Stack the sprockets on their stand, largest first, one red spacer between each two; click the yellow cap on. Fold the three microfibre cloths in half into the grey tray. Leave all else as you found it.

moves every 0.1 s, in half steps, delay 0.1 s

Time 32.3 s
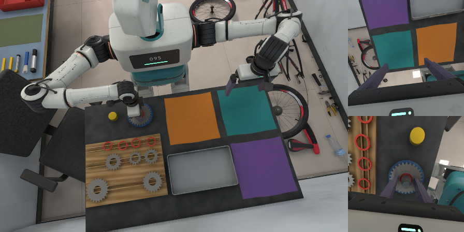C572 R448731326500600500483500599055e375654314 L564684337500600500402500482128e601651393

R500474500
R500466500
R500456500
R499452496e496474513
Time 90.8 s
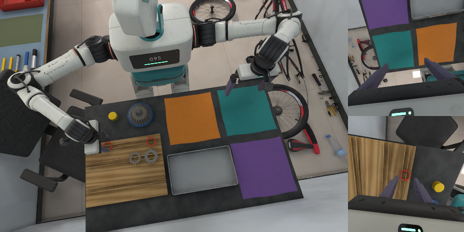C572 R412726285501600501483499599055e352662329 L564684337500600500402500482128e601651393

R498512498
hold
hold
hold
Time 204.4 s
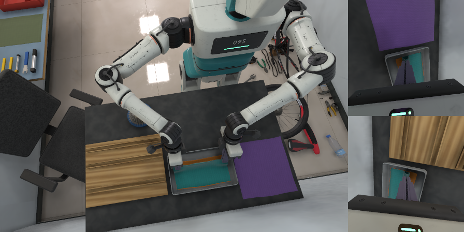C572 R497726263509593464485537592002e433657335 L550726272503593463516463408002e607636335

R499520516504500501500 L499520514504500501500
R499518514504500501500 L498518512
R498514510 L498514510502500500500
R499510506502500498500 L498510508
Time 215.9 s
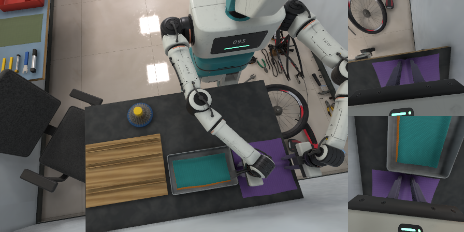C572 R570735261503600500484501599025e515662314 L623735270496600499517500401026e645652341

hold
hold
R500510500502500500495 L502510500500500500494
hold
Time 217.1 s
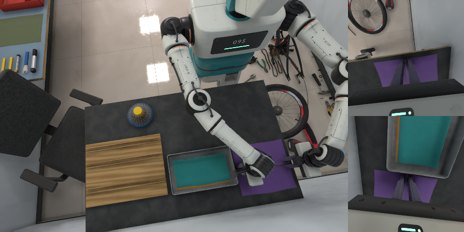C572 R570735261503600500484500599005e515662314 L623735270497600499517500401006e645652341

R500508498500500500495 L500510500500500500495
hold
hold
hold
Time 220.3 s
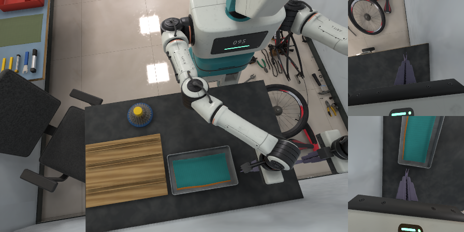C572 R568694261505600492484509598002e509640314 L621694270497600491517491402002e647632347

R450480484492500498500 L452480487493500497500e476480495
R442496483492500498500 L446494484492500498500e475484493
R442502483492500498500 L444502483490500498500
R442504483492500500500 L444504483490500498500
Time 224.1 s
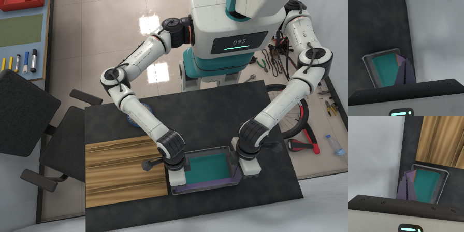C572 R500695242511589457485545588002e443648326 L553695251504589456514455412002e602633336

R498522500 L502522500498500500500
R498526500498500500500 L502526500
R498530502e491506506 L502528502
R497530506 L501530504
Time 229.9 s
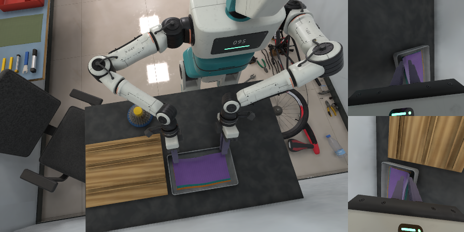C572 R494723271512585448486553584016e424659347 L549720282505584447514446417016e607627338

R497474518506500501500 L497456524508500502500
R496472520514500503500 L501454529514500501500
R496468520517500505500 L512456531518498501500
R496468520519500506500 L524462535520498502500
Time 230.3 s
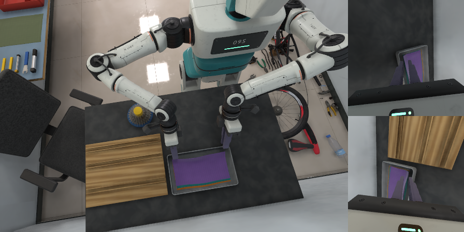C572 R494717274511588454486548587016e424657347 L549712287505588453514452413016e610623340

R496466522519500506500 L536470537520500502500
R495466526519500506540 L546480537520500502540
R495468527519500506540 L552486537520500502540
R492472529519500506540 L552486537520500502540
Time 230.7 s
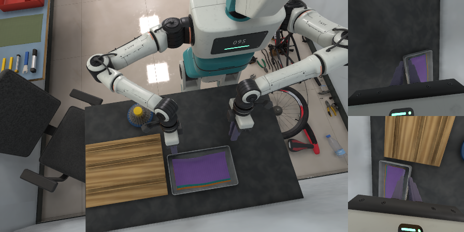C572 R493709280507595468484532593016e426653343 L559705296503595468516468407016e624620343

R492474533521500506540 L552486537520500500540
R489474535519502506540 L550486538520500500540e546496517
R490478533519502506540 L548486536520498502540e543496519
R492482531518500503540 L547486533518498501540
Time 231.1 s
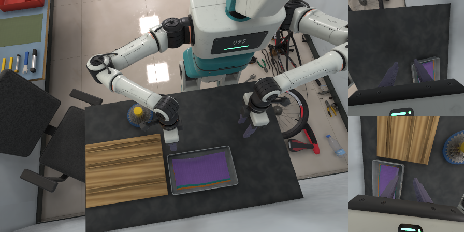C572 R491704287504598481484520597057e428651342 L569702303502598480516480403056e632619346

R492484529516500503540 L541488530516500501540
R493482527513500505540 L537490528516500501540
R493484523511500504540 L532492523514500501540
R494488519511500504532 L527492519512500500536
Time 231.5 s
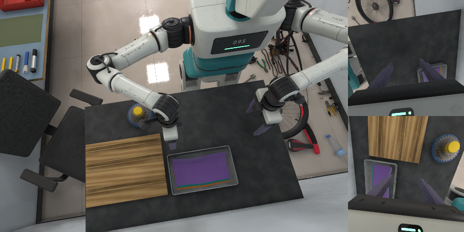C572 R489700294501600493483507598097e429649340 L578700310501600493516493402096e643620350

R495492517510500502500 L521494516508500500500
R495494513508500502500 L518494514506500499500
R496494509 L514496511506500499500
R499496506504500501500 L509498506
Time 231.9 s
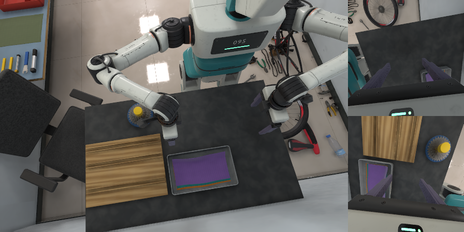C572 R488699297500600499483501599097e429649340 L582698313501600498516498401124e645621351

R499498504 L506500503
hold
hold
hold
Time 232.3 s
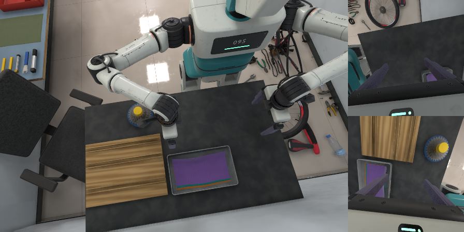C572 R488698297500600500483500599128e430649340 L583698313501600499516499401128e646621352

hold
hold
hold
hold
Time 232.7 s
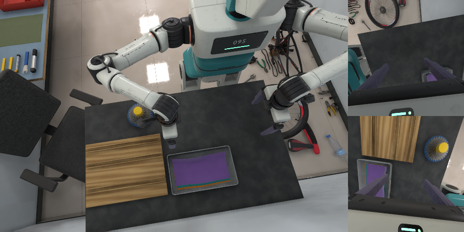C572 R488698297500600500483500599128e430649340 L583698313501600499516499401128e646621352

hold
hold
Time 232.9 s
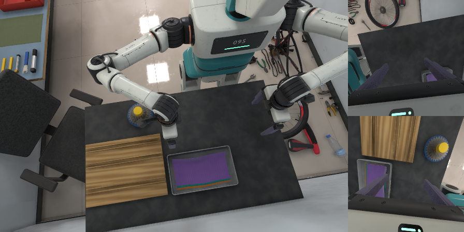C572 R488698297500600500483500599128e430649340 L583698313501600499516499401128e646621352

hold
hold
hold
hold
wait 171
done
